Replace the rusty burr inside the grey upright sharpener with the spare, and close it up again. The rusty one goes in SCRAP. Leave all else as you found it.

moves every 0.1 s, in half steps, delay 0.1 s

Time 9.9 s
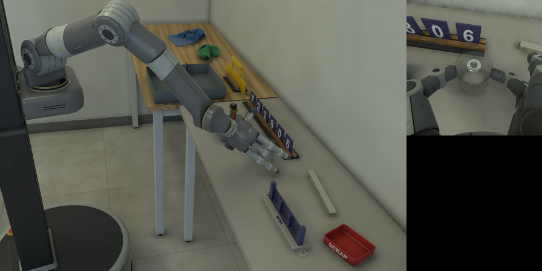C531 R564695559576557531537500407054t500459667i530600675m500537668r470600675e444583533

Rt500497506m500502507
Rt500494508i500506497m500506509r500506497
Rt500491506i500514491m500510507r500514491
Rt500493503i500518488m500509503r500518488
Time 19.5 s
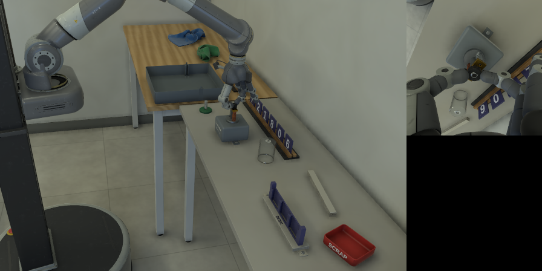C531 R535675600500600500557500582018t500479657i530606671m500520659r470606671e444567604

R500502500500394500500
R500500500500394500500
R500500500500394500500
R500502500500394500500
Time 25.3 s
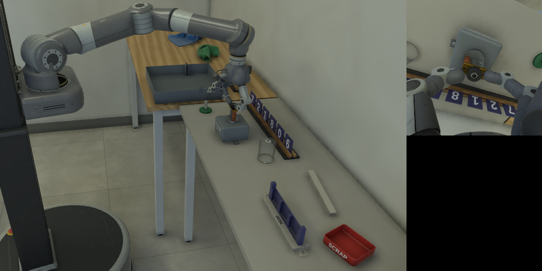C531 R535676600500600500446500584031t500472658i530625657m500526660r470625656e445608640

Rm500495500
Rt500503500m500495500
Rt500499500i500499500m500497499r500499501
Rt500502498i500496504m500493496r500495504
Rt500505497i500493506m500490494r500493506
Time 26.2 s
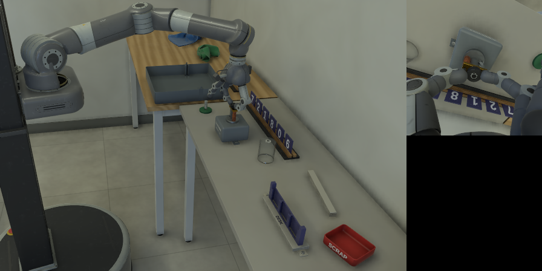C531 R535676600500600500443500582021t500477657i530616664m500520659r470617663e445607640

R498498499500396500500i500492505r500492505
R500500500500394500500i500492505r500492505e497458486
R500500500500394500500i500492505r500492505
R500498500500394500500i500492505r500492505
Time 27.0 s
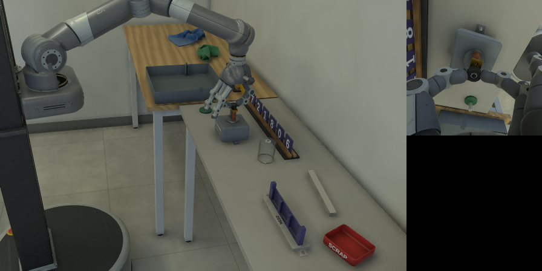C531 R535676600500600500417500444020t500477657i530597675m500520660r470600675e444588632

R500500500500394500500
R498500499500394500500
R497500501500396500500
R497500501500394500500e501474472
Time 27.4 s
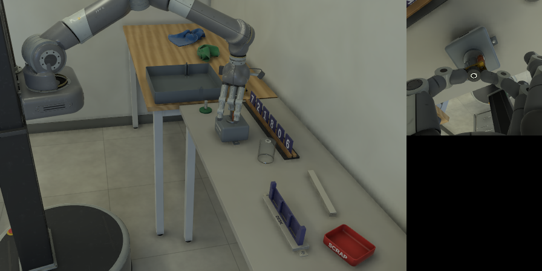C531 R535676600500600500485500401020t500477657i530595676m500520660r470599675e443580626

R498500499500394500500
R498500499500394500500
R498500499500394500500
R498500499500394500500
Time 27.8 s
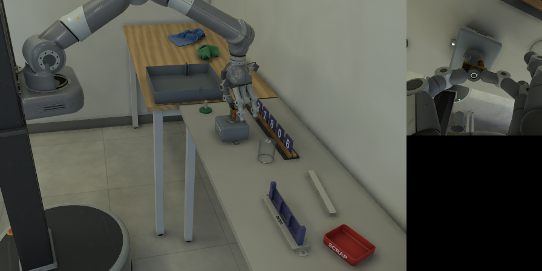C531 R535675600500600500562500422020t500477657i530595676m500520660r470599675e443574619

R497500501500396500500
R498500499500396500500
R498500499499394502500e503488472
R498500499499394502500
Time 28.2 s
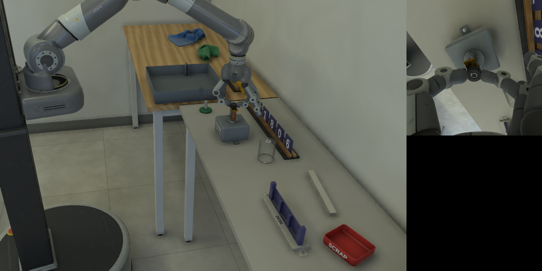C531 R535675600500600500600500491020t500477657i530595676m500520660r470599675e444569611

R498500499500394500500
R498500499500394500500
R498500499500394500500
R498500499500394500500
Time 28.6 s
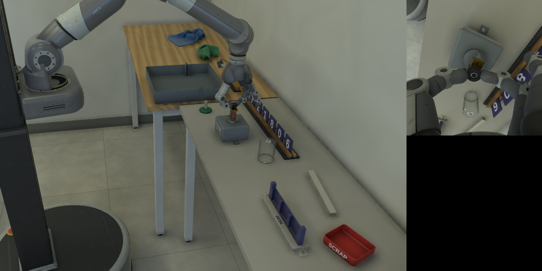C531 R535675600500600500574500567020t500477657i530595676m500520660r470599675e445567604

R499500497500394500500
R499500497500396500500e502496473
R499500497500396500500
R500500500500394500500
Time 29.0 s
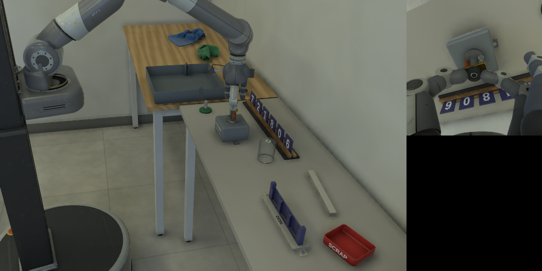C531 R535675600500600500501500600020t500477657i530595676m500520660r470599675e445565596

R500500500502394501500
R500500500502394501500
R500500500500394500500
R500500500500406500500
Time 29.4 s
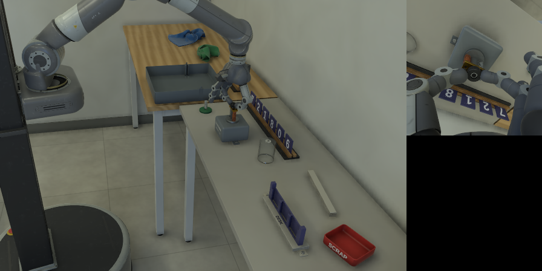C531 R535675600500600500428500569020t500477657i530595676m500520660r470599675e446565589

R500500500500444500500
hold
hold
Rr500500499
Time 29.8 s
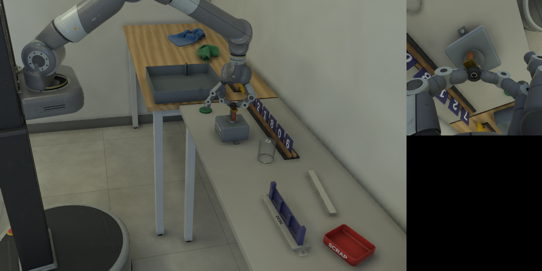C531 R535675600500600500405500530020t500477657i530595676m500520660r470599675e446565586

R500500500500502500500t500503499m500495498
R500500500500506500500t500499500m500499500r500501500
R500500500500514500500t500498500m500501500r500501500e502500492
R500500500500528500500t500497500m500503500
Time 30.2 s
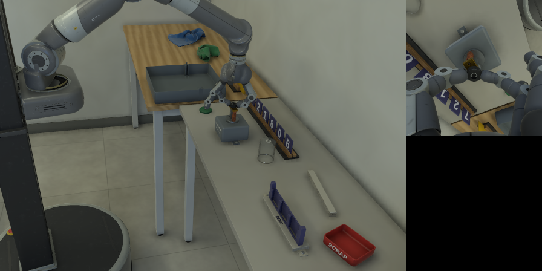C531 R535675600500600500405500532021t500476657i530595676m500521660r470599674e446565586

R500502500500560500500t500496500m500504500
R500500500500590500500
R500500500500602500500t500498500
R500500500500606500500i500514493m500502499r500512493
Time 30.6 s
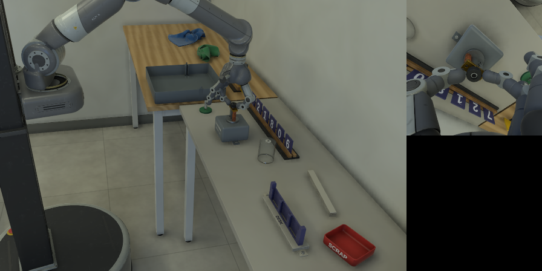C531 R535675600500600500428500570028t500473657i530595676m500524661r470599675e446565587

R500500500500606500500i500520489r500518488
R500500500500604500500i500522486m500501500r500518487
R498500499500604500500i500516489r500514489
R500500500500604500500i500512491r500510492
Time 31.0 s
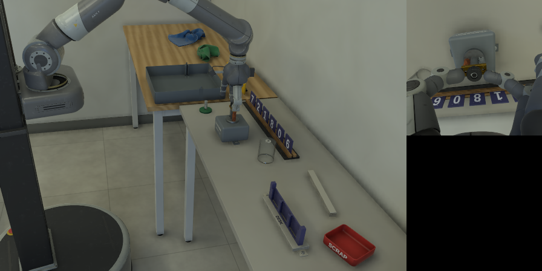C531 R535675600500600500501500600031t500472657i530612667m500526660r470614665e446565593

R499500502500604500500
R500500500500604500500i500503497e496508537
R500500500500604500500i500501499r500501499
R500500500500604500500i500501499
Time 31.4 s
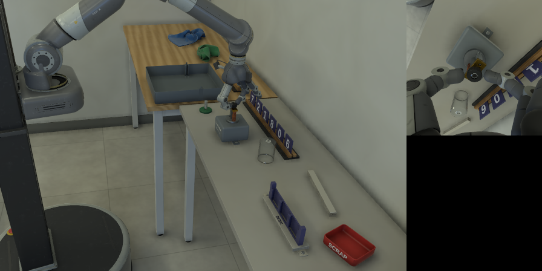C531 R535675600500600500573500568031t500472657i530624658m500526660r470624657e445566601

R498500499500604500500i500504496
R498500499500604500500i500504497
R500500500500604500500
R502500501500606500500i500502498
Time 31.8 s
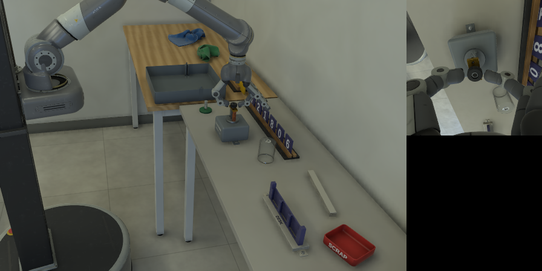C531 R535675600500600500600500494031t500472657i530623659m500526660r470624657e444568608

R500500500500604500500
R500500500500604500500e499522539
R500500500500604500500
R499502502500604500500
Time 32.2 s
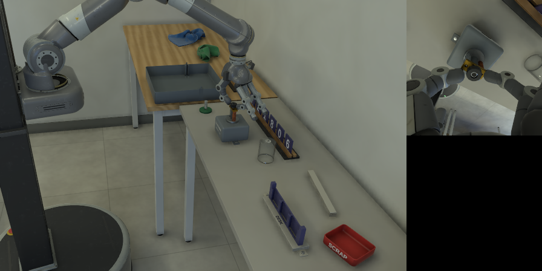C531 R535675600500600500564500423031t500472657i530625657m500526660r470624657e444572616

R500500500500604500500
R500500500500604500500
R500502500500604500500
R500502500500604500500
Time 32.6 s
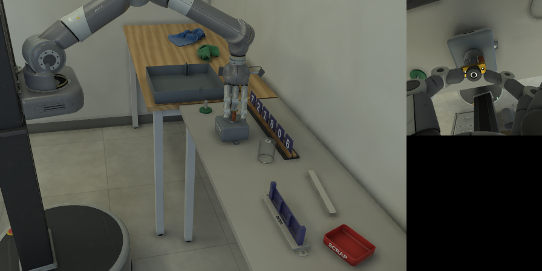C531 R535675600500600500488500401031t500472657i530625657m500526660r470624657e443577623

R500500500500604500500
R500500500499604502500e502542534
R501500498499604502500
R500502500500604500500
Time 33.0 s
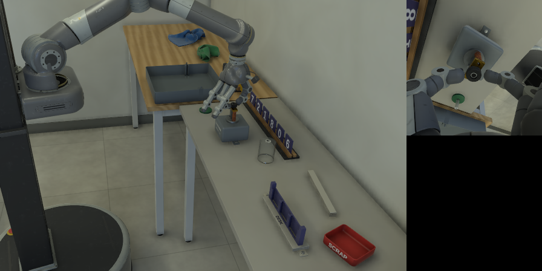C531 R535675600500600500420500440031t500472657i530625657m500526660r470624657e443585630

R498502499500606500500
R500500500500596500500
R502500501500558500500
R500500500500520500500
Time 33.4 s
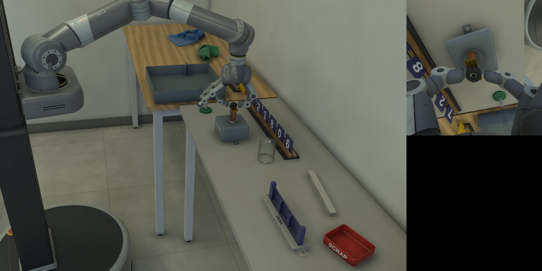C531 R535676600500600500401500515031t500472657i530625657m500526660r470624657e444593635

hold
hold
Rt500504501m500496500
Rt500505501m500495500
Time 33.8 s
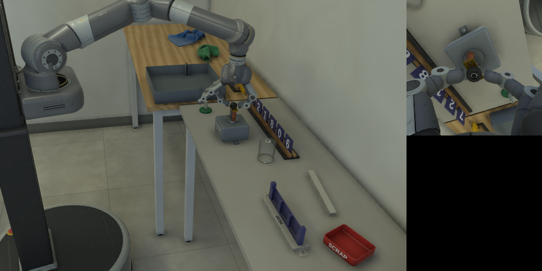C531 R535676600500600500403500524031t500472657i530625657m500526660r470624657e444594636

Rm500495500
Rt500504500m500495500
Rt500498500m500498500
Rt500501498i500498502m500496497r500498501
Rt500503497i500493506m500492495r500493506
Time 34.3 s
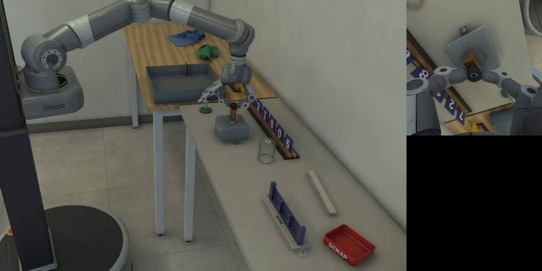C531 R535675600500600500403500524023t500475659i530625657m500522661r470624657e444594636

Rt500507496m500489494r500493506
R500500500500492500500t500506497i500493506r500492506
R500498500500454500500t500506498i500492506m500489496r500492506
R501498498500412500500t500506498i500492506r500492506
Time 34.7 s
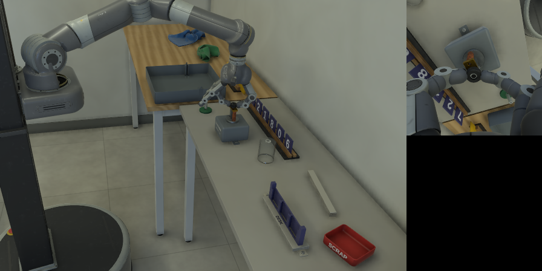C531 R535676600500600500401500516020t500476657i530618663m500520659r470616664e444594636

R500498500500396500500i500492506r500492505
R500498500500394500500i500492505r500492505e497464477
R500498500500392500500i500493505m500489495r500492505
R500500500500392500500i500496503r500492505
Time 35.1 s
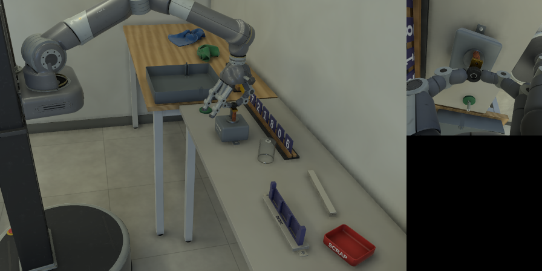C531 R535676600500600500419500441020t500476657i530608670m500520660r470607670e443586631

R500498500500394500500i500496502r500492504
R500498500500394500500i500501499r500494503
R499498502500394500500r500495502
R499498502502394501500r500496502
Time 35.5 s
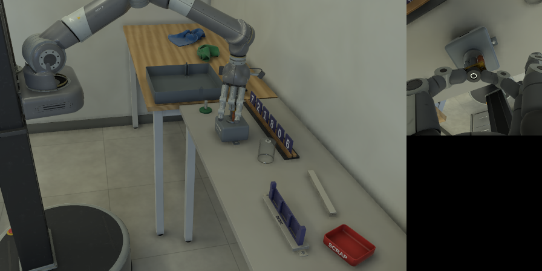C531 R535676600500600500489500401020t500476657i530601674m500520660r470598675e444578624

R497500501502392501500e500478469
R497500501500392500500
R497498501500394500500
R498498499500394500500
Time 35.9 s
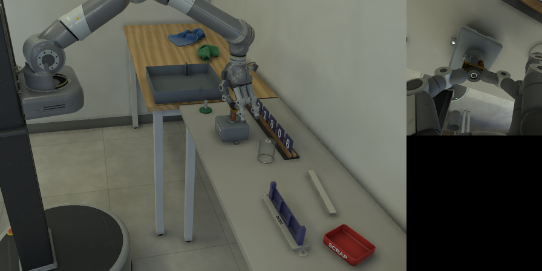C531 R535676600500600500566500425020t500476657i530602674m500520660r470595676e444573617

R498498499500394500500
R497500501500394500500
R498500499502394501500
R498498499502392501500
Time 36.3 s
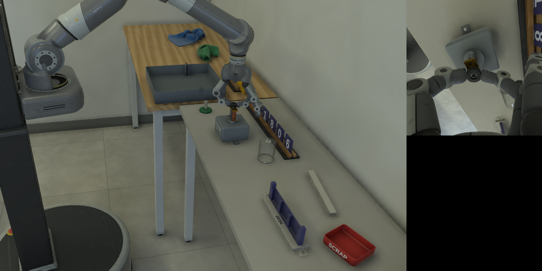C531 R535675600500600500600500497020t500477657i530602674m500520660r470595676e444569609

R498498499500392500500
R498498499500394500500e500492474
R498500499500394500500
R498498499500394500500
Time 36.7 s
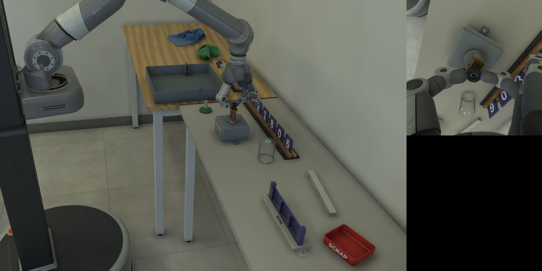C531 R535675600500600500570500572020t500476658i530602674m500520660r470595676e445566601

R499498497500394500500
R499498497500392500500
R498498499500392500500
R498496499500394500500
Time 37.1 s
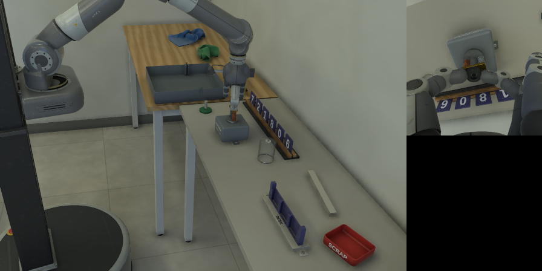C531 R535675600500600500494500600020t500476657i530602674m500520660r470595676e445565594

R501496498500394500500
R500496500500394500500
R500496500500394500500
R500496500500400500500
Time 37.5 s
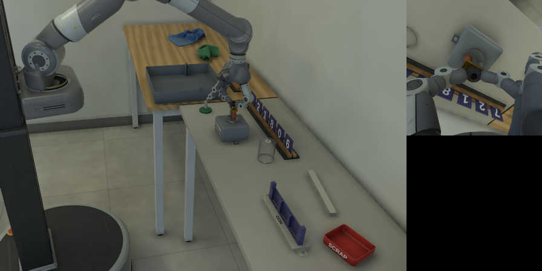C531 R535674600500600500423500563020t500476657i530602674m500520660r470595676e446565587

R500498500502440501500
R500500500502480501500
hold
hold
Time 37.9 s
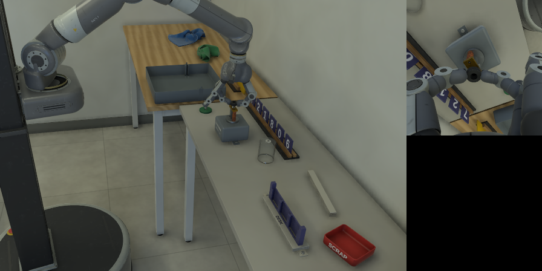C531 R535674600500600500404500530020t500476657i530602674m500520660r470595676e446565583

R500486496
R499474486
R499484460
R499508441e499500464
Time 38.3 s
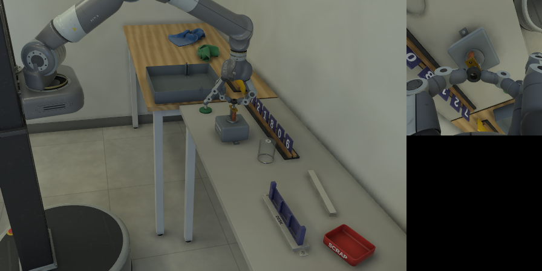C531 R535671598500600500405500530020t500476657i530602674m500520660r470595676e446564582

R500542453e511514467
R502568478e518528474
R502574497e524534477
R500564500e518528485
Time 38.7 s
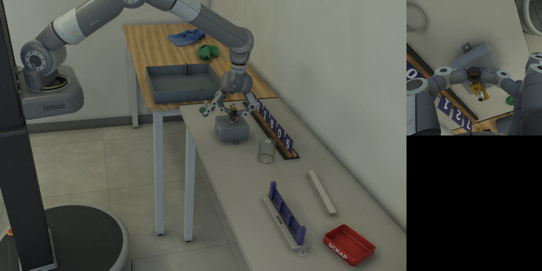C531 R535681589500600500405499530020t500476657i530602674m500520660r470595677e448567576

R498544499e512518496
R497528501e507510500
R500512500e503504499
hold
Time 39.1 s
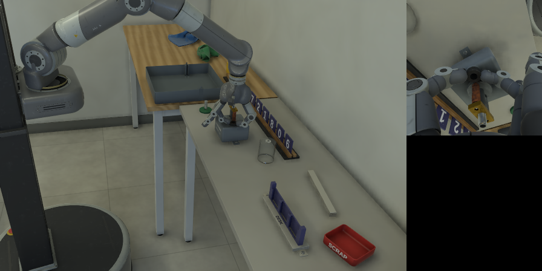C531 R535690590500600500405500530020t500476657i530602674m500520660r470595677e451572574

hold
hold
Rt500503499i500503498m500494498
R500500500t500500501i500501500m500499500
Rt500498500m500501500
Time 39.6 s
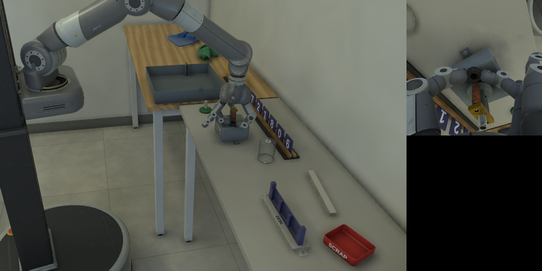C531 R535690589500600500405500530021t500476658i530602674m500520660r470595677e451572574

Rt500497500m500503500
Rt500496499m500503499
Rt500493499i500507496m500507499r500509496
Rt500495500i500514491r500517491
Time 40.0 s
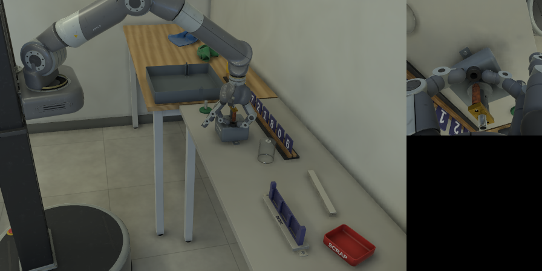C531 R535690589500600500405500530027t500473658i530603674m500523660r470595676e451572574

Rt500497500i500512492r500523486
R500490500t500495500i500508494m500506500r500519487
R500470500t500494501i500505496m500507501
R500444500i500505496r500508493
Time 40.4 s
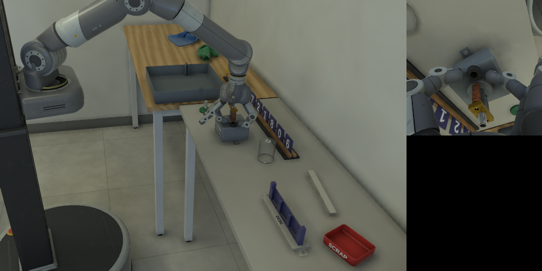C531 R535689589500600500405500530039t500468657i530614666m500530660r470618663e451571574

R500420500i500506495
R499420506500518500500i500505496
R500438519500550500500i500505496r500502498
R501466529499574502500i500505496
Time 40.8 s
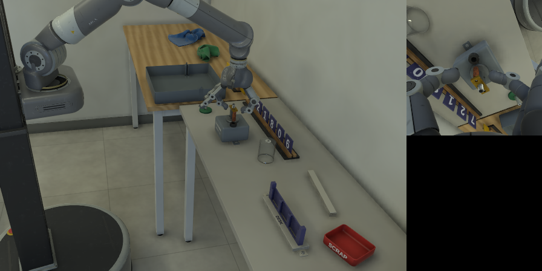C531 R535673590501600501409500541048t500464658i530617664m500535660r470624658e446565574

R501488533499584502500i500505496
R499500532500584500500i500505495
R498506529500580500500
R500514523500562500500i500504496
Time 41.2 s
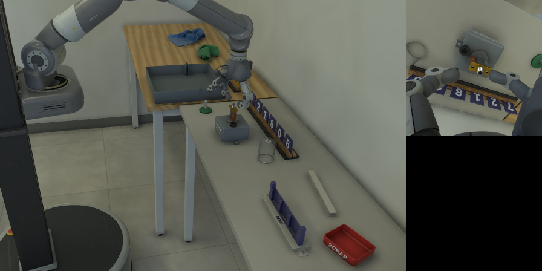C531 R535670597500600500450500587048t500463658i530621660m500535660r470624657e445563582

R501528514500538500500
R499532506500518500500
R499528502500506500500
R500518500i500505496
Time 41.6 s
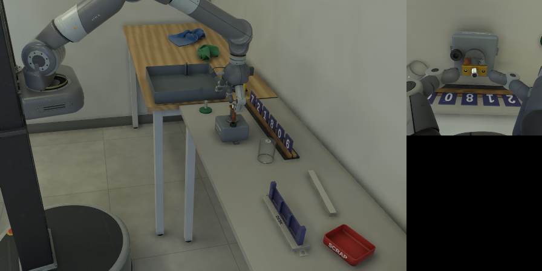C531 R535676600500600500475500597048t500463658i530621660m500535660r470624657e446565586

hold
hold
Ri500501499
hold
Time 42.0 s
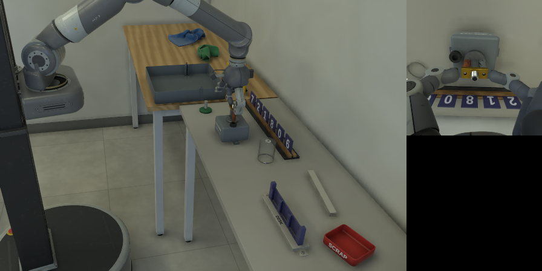C531 R535678600500600500475500597048t500463658i530625656m500535660r470624657e447566586

hold
Rt500504499m500495499
hold
Rm500496500
Rt500505500m500495500
Rt500506500m500495500
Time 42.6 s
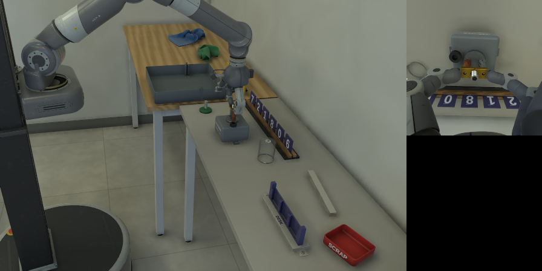C531 R535678600500600500475500597041t500466658i530625656m500531660r470624657e447566586

Rt500501500i500499501m500499500
Rt500502499i500496503m500496498r500496503
Ri500493506m500495498r500493506
R500496500t500503499i500493506r500492506
